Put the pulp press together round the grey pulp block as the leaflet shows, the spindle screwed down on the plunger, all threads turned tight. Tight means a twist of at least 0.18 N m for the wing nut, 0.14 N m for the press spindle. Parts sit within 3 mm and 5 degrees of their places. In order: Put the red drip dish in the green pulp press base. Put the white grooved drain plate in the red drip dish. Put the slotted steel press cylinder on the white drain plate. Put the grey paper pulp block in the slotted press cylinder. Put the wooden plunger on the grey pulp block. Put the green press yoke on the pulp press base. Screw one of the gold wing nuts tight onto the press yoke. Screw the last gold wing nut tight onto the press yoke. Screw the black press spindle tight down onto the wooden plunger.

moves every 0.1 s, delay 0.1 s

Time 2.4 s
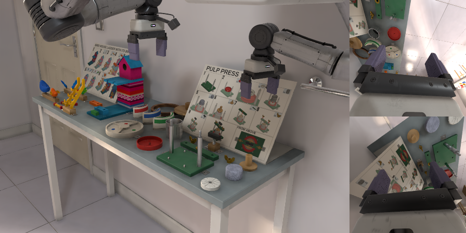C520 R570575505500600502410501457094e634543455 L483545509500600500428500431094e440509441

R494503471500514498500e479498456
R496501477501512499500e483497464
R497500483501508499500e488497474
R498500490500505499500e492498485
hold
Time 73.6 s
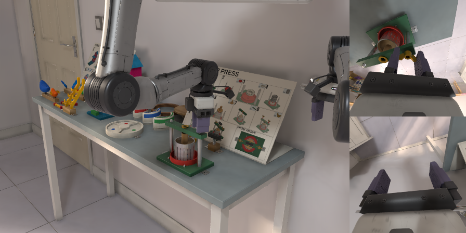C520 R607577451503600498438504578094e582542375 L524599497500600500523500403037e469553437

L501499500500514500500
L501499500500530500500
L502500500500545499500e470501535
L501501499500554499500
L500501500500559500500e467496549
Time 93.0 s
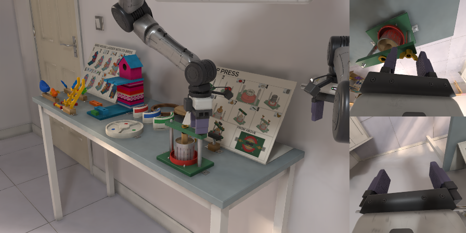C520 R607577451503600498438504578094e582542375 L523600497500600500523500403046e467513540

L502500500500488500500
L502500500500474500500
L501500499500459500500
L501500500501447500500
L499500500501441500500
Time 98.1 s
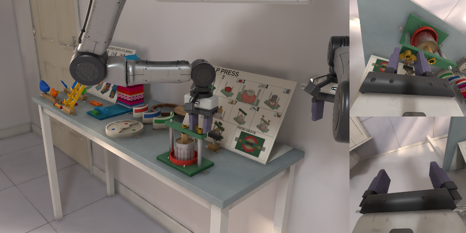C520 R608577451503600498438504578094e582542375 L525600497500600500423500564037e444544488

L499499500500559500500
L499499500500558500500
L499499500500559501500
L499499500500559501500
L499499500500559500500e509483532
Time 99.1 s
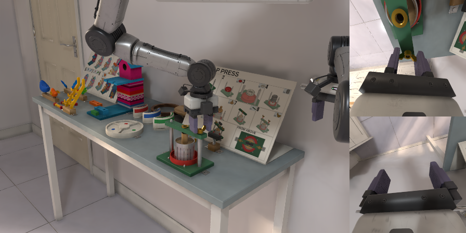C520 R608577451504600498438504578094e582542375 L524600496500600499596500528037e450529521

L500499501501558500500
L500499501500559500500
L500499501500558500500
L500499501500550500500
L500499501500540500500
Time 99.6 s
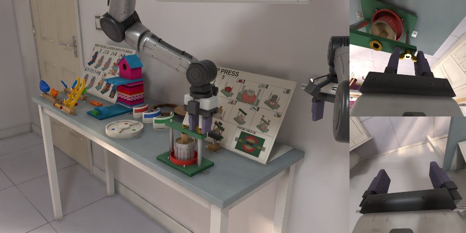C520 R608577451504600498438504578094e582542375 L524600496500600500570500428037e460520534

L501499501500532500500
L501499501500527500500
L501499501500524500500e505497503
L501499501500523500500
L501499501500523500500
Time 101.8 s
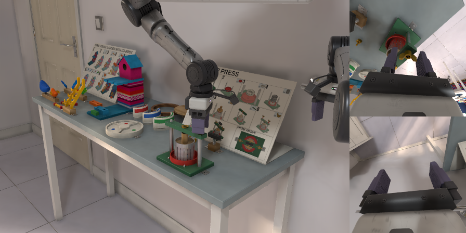C520 R608577451503600498438504578094e582542375 L525600497500600500475500403046e474510544

L500499500500454500500
L500500500500450500500
L499501500500449500500
L500501500500449500500
L500500500500451500500
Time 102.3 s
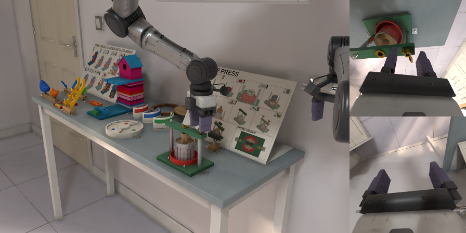C520 R608577451503600498438504578094e582542375 L524599497500600500554500416046e461518535

L500500500501458500500
L500500500501468500460
L500500501500482500460
L500500501500494500460
hold
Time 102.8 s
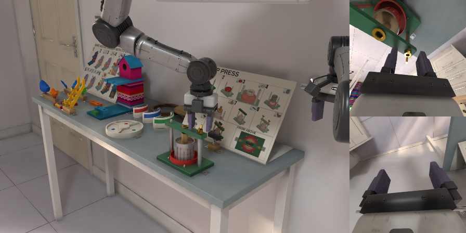C520 R608577451503600498438504578094e582542375 L524599497500600500595500468045e454525527

L500500499500500500460
hold
hold
hold
hold
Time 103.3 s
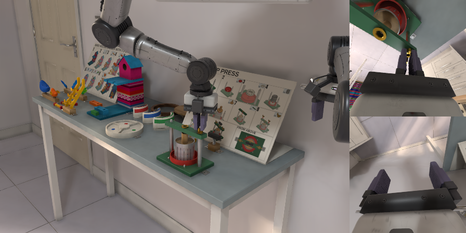C520 R608577451503600498438504578094e582542375 L524599497500600500595500468005e454525527

hold
hold
hold
L500500500500507500500
L500500500500513500500
L500500500500515500500
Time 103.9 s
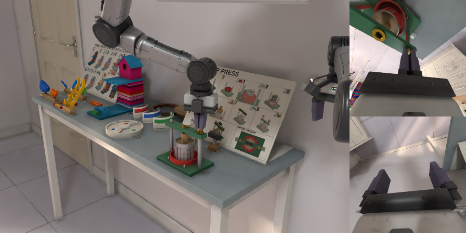C520 R608577451503600498438504578094e582542375 L524599497500600500593500462003e454524527

L500500500500515500500
L500500500500515500500
L500500500500515500500
L500500500500515500500
L500500500500515500500
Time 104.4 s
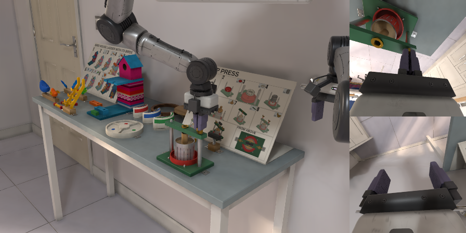C520 R608577451503600498438504578094e582542375 L524599497500600500579500438003e457522531

L500500500500515500500
L500500500500515500500
L500500500500514500500
L500500500500514500500
L500500500500515500500
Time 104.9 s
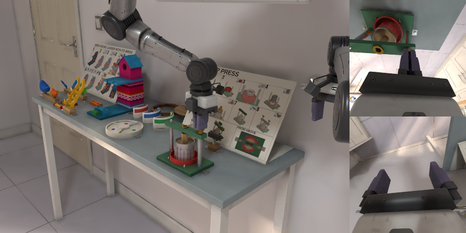C520 R608577451503600498438504578094e582542375 L524599497500600500559500420003e460519534

L500500500500514500500
L500500500500509500500
hold
hold
L500500500500511500500
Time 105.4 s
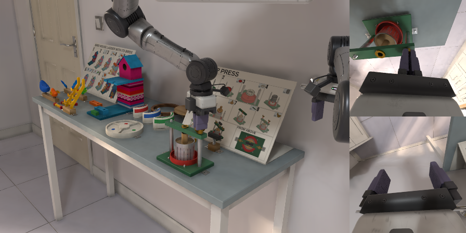C520 R608577451503600498438504578094e582542375 L524599497500600500545500411003e462517536

L500500500500525500500
L500500500500537500500
L500500500500544500500
L500500500500541500500e521486512
L500500500500531500540
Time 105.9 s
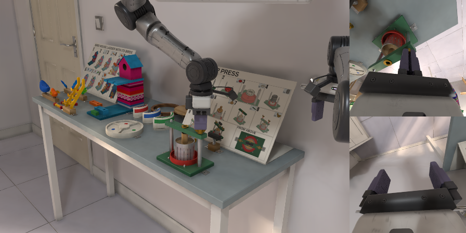C520 R608577451503600498438504578094e582542375 L524599497500600500490500401003e470512542

L500500500500517500540
L500500500500506500540
L500500500500501500540
L500500500500499500540
L500500500500499500540
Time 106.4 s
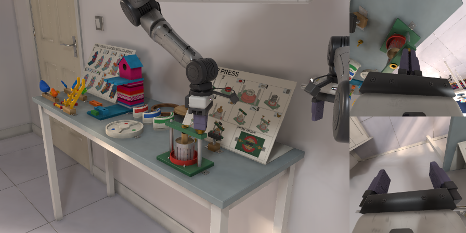C520 R608577451503600498438504578094e582542375 L524599497500600500468500405003e474509544

L500500500500500500540
L500500500500500500540
L500500500500500500539
hold
hold
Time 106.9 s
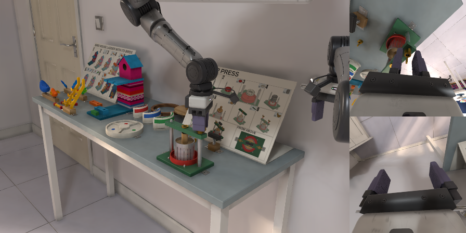C520 R608577451503600498438504578094e582542375 L524599497500600500468500405030e474509544

hold
hold
hold
L500500500500497500500
L500500500500486500500
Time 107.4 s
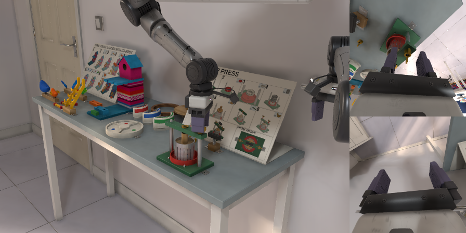C520 R608577451503600498438504578094e582542375 L524599497500600500469500405047e474509544

L500500500500472500500
L500500500500457500500
L500500500500445500500
L500501500500441500500
L500501500500440500500
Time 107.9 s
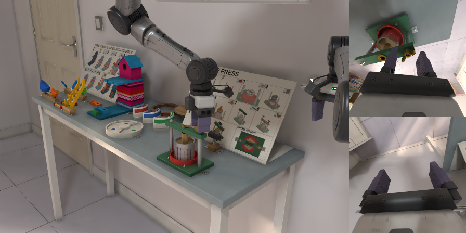C520 R608577451503600498438504578094e582542375 L524599497500600500539500408047e464516538

L500500500501440500500
L499500500501440500500
L500500500500440500500
L500500500500440500500
L500500500500439500500
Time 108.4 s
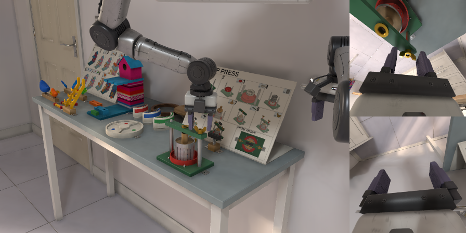C520 R608577451503600498438504578094e582542375 L524599497500600500600500493047e452526525

L500500499501440500500
L500500500501440500500
L501500500500440500500
L500501500500440500500
L500501499500440500500
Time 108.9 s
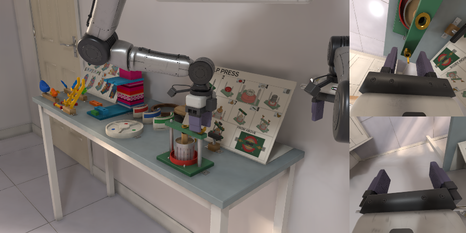C520 R608577451503600498438504578094e582542375 L524599497500600500540500591047e445537506

L500500499500440500500
L501500500501440500500
L500500500501440500500
L500500500500440500500
L500500500500440500500e502513464
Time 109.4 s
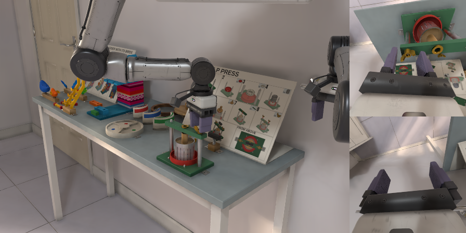C520 R608577451503600498438504578094e582542375 L524599497500600500445500584047e443543491

L501500500500439500500
L500500500501440500500
L500500499500440500500
L500500500500440500500
L501500500500440500500e520508454
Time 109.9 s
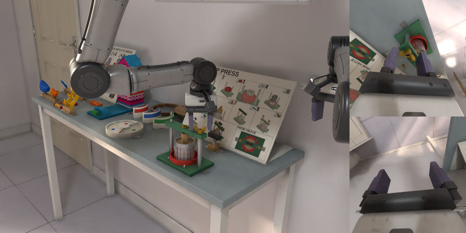C520 R608577451503600498438504578094e582542375 L524599497501600499403500476047e449551464

L500500500501440501500
L500500500501442501500
L501501499500451500500e526503461
L501500500500462500460
L500499501501479500460
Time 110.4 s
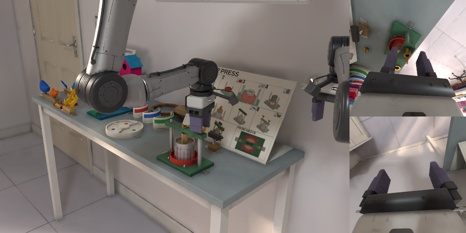C520 R608577451503600498438504578094e582542375 L524599497500600499463499407047e463553443

L501500500501493500460
hold
L501500500500501500460
L500499500500501500466
hold
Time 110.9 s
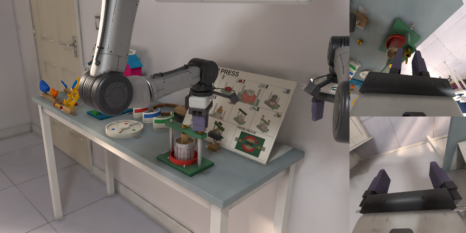C520 R608577451503600498438504578094e582542375 L524599497500600500469500405016e464553441

L500500500
hold
hold
L500500500500502500500
L501500500500514500500
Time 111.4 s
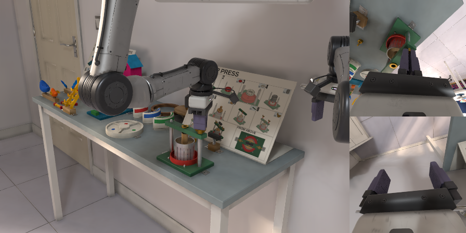C520 R608577451503600498438504578094e582542375 L524599497500600500468500405003e464553441

L501500500500529500500
L501500500500544500500e474498537
L501500500500554500500
L501500500500559500500
L501500500500560500500e477492550
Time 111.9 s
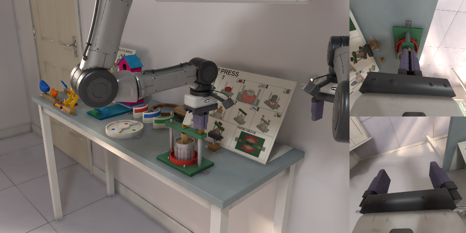C520 R607577451503600498438504578094e582542375 L524599497500600500414500448003e454552455

L501500500500561500500
L500500499500560500500
L500500499500560500500
L500500499500560500500
L500500500500560500500
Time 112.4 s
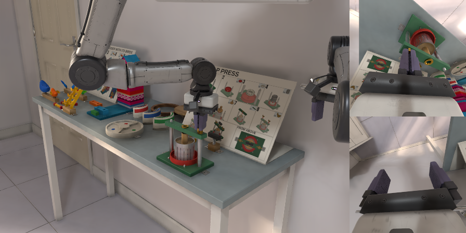C520 R608577451503600498438504578094e582542375 L524599497500600500416500554003e444547480

L500500500500561500500
L500500500500561501500e501485540
L500500500500560500500
L499500500500560500500
L499500500500560500500
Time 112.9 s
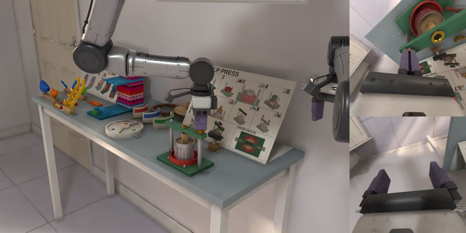C520 R608577451503600498438504578094e582542375 L525599497500600500511500599003e444539500

L499500500500560500500
L500501500500560500500
L500501500500560500500
L500501501500560500500
L500501501500560500500
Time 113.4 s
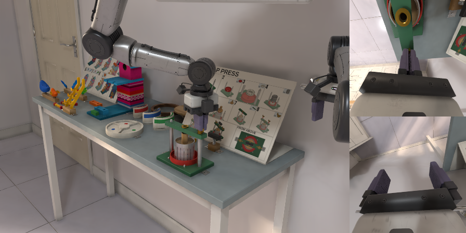C520 R608577451503600498438504578094e582542375 L524599497500600500594500534003e448532516

L500501501500561500500e517482529
L500501501500561500500
L500501501500562500500
L500501501500563500500
L500501501500563500500
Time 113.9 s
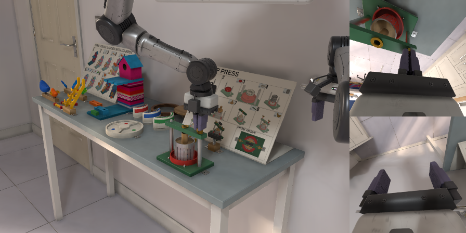C520 R608577451503600498438504578094e582542375 L524599497500600500574500433004e456522530

L500501500501564500500
L501501501501564500500
L502501501500555500500
L505501501500543499521
L507500500500527499500
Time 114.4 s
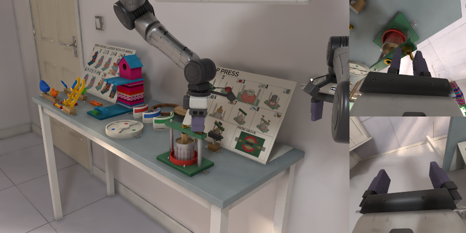C520 R607577451503600498438504578094e582542375 L522599497499600500485500401030e469512542

hold
hold
hold
L500500500
hold
